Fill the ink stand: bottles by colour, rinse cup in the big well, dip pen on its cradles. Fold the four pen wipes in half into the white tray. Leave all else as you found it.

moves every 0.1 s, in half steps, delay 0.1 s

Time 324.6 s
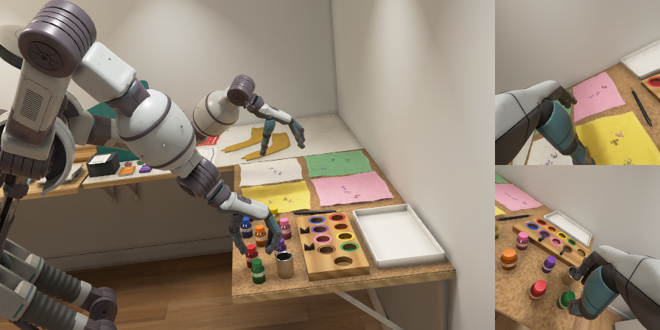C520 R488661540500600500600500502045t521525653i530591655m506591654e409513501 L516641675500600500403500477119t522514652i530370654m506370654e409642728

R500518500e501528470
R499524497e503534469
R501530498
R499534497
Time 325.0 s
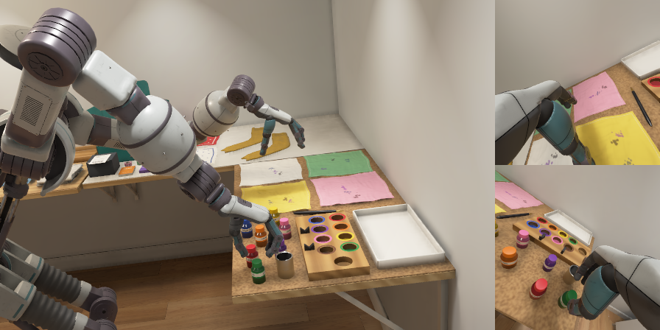C520 R488664540500600500600500502045t521525653i530591655m506591654e409518496 L516641675500600500403500477119t522514652i530370654m506370654e409642728

R501532498
R500528500501502498500
R500520500
R498514499
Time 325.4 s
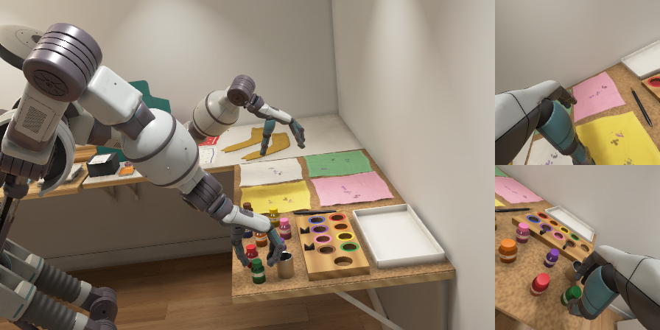C520 R488671540500600500600500502045t521525653i530591655m506591654e411525492 L516641675500600500403500477119t522514652i530370654m506370654e409642728

hold
R500502500
hold
hold
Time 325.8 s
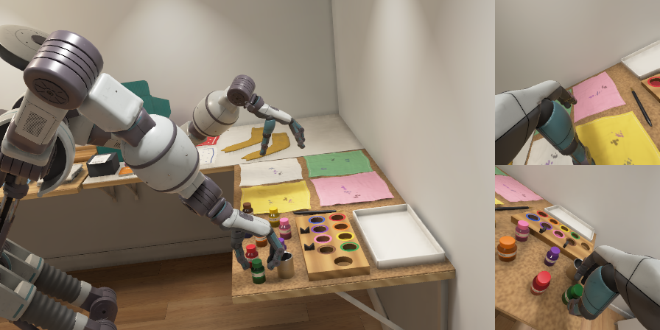C520 R488673540501600500600499501045t521525653i530591655m506591654e412527490 L516641675500600500403500477119t522514652i530370654m506370654e409642728

Rt500501500i500497500m500498500
Rt500505500i500494500m500495500
Ri500494500m500495500
Rt500504500i500494500m500495500
Rt500504500i500494500m500495500
Ri500494500m500495500
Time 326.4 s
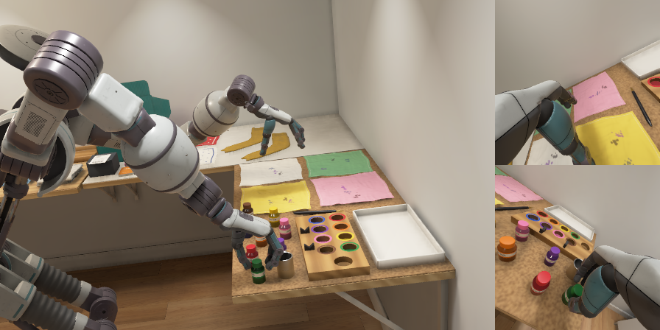C520 R488673540501600500600499501035t522530653i530584655m506586654e412527490 L516641675500600500403500477119t522514652i530370654m506370654e409642728

Rt500504500i500494500m500495500
Rt500504500i500494500m500495500
Rt500504500i500494500m500495500
Rt500499500i500493500m500495500
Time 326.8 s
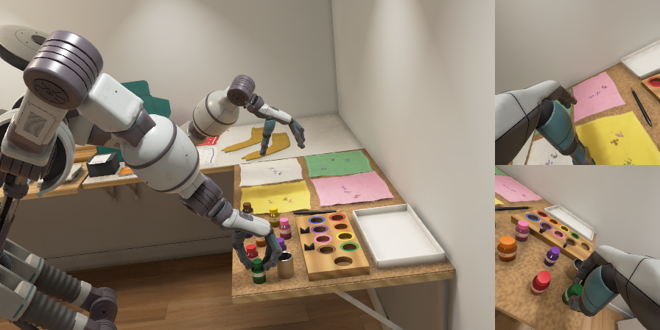C520 R488673540501600500600499501026t522533653i530578655m506580655e412527490 L516641675500600500403500477119t522514652i530370654m506370654e409642728

Ri500499499m500495500
Rm500495500
Rt500501500m500495500
Rt500503500i500498500m500500499
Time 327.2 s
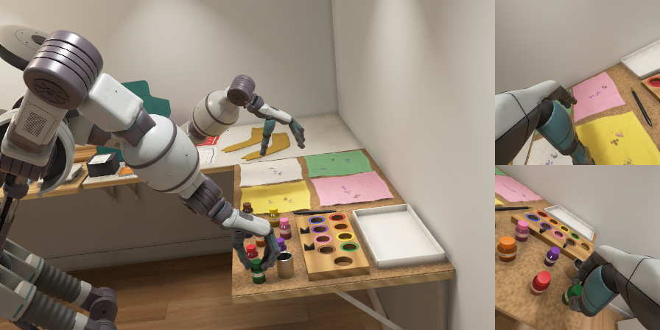C520 R488673540501600500600499501022t521532653i530575655m506574655e412527490 L516641675500600500403500477119t522514652i530370654m506370654e409642728

Rt500508499i500495499m500499499
Rt501511497i500493498m500498498
Rt501510498
Ri500493498m500496499
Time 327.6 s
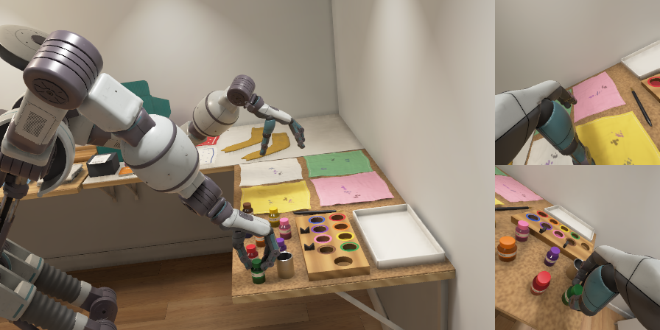C520 R488673540501600500600499501020t521533653i530574655m506573654e412527490 L516641675500600500403500477119t522514652i530370654m506370654e409642728

hold
Rm500497499
Rt501510498
R500500500
R500494500
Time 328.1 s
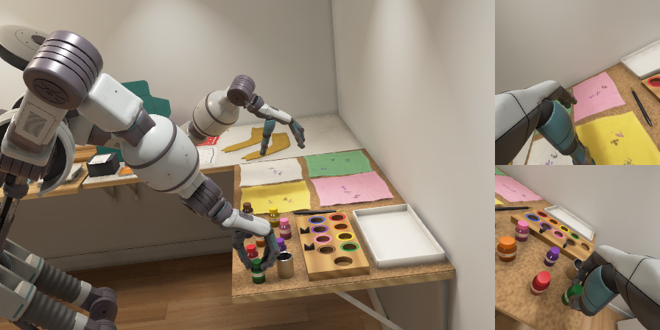C520 R488673540501600500600499501019t521533653i530573655m506572654e412527490 L516641675500600500403500477119t522514652i530370654m506370654e409642728

R500486500
R500472500
R499460502e488454527
R499444502e477444531
